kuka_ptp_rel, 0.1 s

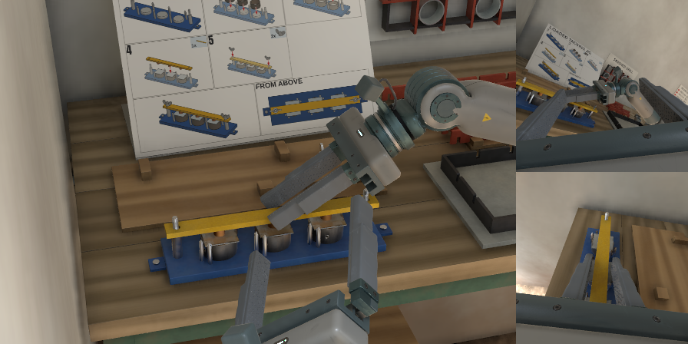R joints 42 23 -54 102 -123 51 -11, 638 81 65, 34 77 -54, 92 -40 0, 34. L joints -19 3 25 139 -88 60 -17, 436 194 190, 72 -67 14, -58 -50 64, 128. Torso joints 701. Base. Camera -112 658 740, 68 -49 -54, -60 -80 -1

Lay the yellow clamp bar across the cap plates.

R: PTP_REL {A1 0.24, A2 0.10, A3 0.14, A4 0.42, A5 0.05, A6 0.40, A7 0.38}
R: GRIP(38.8)
